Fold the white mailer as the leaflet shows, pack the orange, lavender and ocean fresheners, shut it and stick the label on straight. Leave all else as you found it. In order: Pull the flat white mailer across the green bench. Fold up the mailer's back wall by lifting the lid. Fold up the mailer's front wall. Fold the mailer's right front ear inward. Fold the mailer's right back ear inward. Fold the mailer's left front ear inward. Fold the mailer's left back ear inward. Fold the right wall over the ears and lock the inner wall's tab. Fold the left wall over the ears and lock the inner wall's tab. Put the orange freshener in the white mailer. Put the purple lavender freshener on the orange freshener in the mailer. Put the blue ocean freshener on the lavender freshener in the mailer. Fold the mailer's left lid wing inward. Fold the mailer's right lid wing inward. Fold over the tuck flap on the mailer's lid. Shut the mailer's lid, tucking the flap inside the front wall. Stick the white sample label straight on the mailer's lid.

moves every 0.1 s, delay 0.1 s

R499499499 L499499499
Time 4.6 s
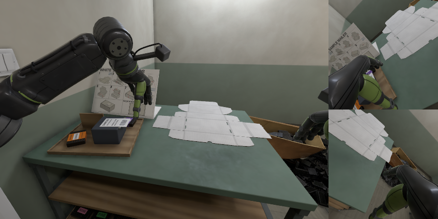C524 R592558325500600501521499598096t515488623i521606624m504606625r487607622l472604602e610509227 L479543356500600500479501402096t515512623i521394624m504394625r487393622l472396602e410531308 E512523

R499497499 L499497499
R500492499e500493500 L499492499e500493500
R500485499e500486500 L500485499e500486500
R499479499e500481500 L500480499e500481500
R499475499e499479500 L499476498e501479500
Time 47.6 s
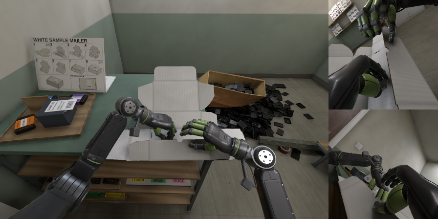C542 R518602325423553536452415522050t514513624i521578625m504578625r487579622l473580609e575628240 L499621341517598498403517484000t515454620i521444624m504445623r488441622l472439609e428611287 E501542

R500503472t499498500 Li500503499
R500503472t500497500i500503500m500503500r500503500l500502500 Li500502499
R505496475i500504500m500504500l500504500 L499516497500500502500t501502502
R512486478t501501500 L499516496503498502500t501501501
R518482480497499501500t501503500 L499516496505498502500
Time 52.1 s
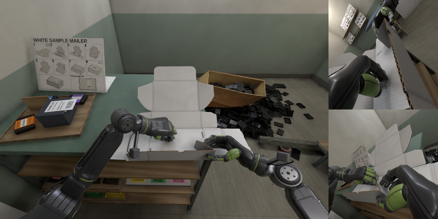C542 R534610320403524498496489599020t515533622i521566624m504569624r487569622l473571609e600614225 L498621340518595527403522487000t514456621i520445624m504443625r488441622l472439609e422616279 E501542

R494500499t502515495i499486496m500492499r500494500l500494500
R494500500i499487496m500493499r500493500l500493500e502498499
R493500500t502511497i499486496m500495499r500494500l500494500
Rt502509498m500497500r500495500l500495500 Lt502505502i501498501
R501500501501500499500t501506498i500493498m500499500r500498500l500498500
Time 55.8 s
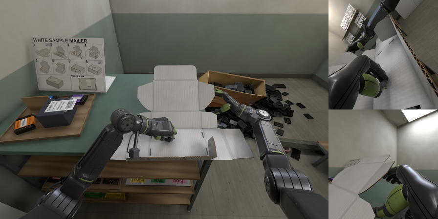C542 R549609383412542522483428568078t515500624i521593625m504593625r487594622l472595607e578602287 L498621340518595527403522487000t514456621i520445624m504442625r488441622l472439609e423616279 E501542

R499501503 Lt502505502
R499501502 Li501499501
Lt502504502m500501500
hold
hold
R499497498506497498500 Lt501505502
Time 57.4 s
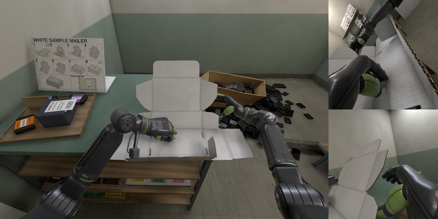C542 R550609374409540508486451586077t515502624i521594626m504593625r487594622l473595607e584608278 L498620340518595527403522487000t514456621i521445624m504442625r488441622l472439609e423616279 E501542

R498503492479502504500i500500499r500499500l500499500 Lt501504502i500499501m500501500
R494502492480502505500t502497499
R490502492482502504500
R488502492483502504500
R486502491484501504500t502502500i500496500m500496500r500496500l500497502 Lt502506502i501498501m500499500
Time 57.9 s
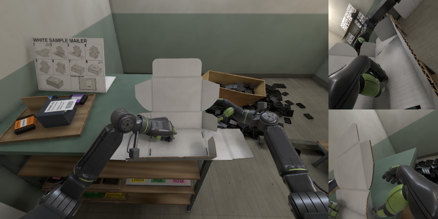C542 R547610370406533498493485599076t513502624i521592625m504593625r487593622l473594607e591607273 L498620340518595527403522487000t514456621i520445624m504443625r488441622l472439609e422616279 E501542

R480501490490498505500t502506501i500495501m500498500
R474500489495495506500t502514501i500491501m500496500r500493500l500494502
R478500491498496504500t502525498i500487500m500494499r500494500l500494501 Lt501507503i501497501
R488500494500499503500t503534494i500482498m500490499
R492500494t503532491i500480497m500486499r500496500l500496500 Lt501506502
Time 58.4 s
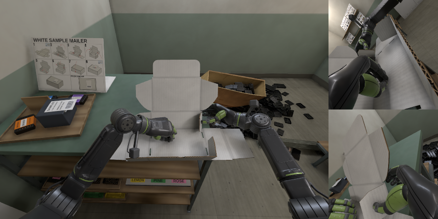C542 R537611364403524489489501599055t515516625i521583626m504588625r487586622l473588609e590610271 L498620340518595527403522487000t514456621i520445624m504442625r488441622l472439609e423616279 E501542

R493500494500500502500t499485501i500503500m500497501
R494501495500501503500t498471504i500509501
R493501495t498482505i500504501m500496501r500495500l500495500 Li500499501
R494499496501501501500t499498500i501500500m500495500r500495500 L498517498t501504502m500501500
R496499497500501501500t500502500i501500500m500495500r500495500l500496500 Li500500501
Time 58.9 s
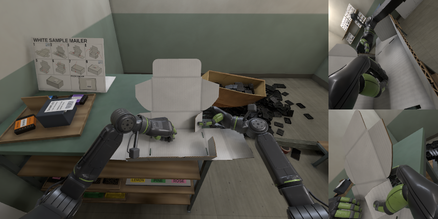C542 R534611361402519490490500600053t515513625i521581625m504580625r487581622l473583609e589613267 L498621340518595527403522487000t514456621i520445624m504442625r488441622l472439609e423616279 E501542

R496499499500502501500t501505499i500498500m500500499r500494500l499495500 Lt502503502
R496500499500502501500t502515497i500491499m500498499 Lt502504502
R496500498500501501500t503528493i499484497m500494498 Lt502505502i501498501
R496500498500501501500t503532490i499479496m500492498l500499500 Lt502506502m500499500
R496500500501502501500t501521493i499482496
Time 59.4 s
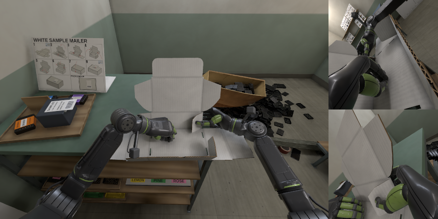C542 R532610359402518493493500600031t516528622i521575625m504573624r487573622l472575609e589614265 L498620340518595527403522487000t514456622i520445624m504443625r488441622l472439609e423616279 E501542

R496501502501503500500t500513496i500482495m500492499r500494500l500494500 Lt501507502
R496501503501502500500t499503501i500487497m500493500r500492500l500492500
R496501503502502500500t498499502i500489498r500492500l500492500 Li501497501
R495501503i500491498m500497500r500494500l500494500
Rt498499502i500494499m500498501r500495500l500495500 Lt501505502i501498501
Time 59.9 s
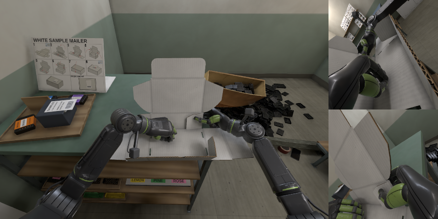C542 R531610360401517498498497600004t517543619i520563624m504562623r487566622l472568609e587615263 L498620340517595527403521487000t514457621i520446624m504442625r488441622l472439609e422616279 E501542

Rt497497502i501497500m500500501 Lt502504502m500501500
Rt497495502i501499500m500501501 Lt502503502i500499501
Rr500498500l500498500
R498500500t499497501i500499500r500498500l500498500
Rt500497501i500500501m500501501 Lt502505502
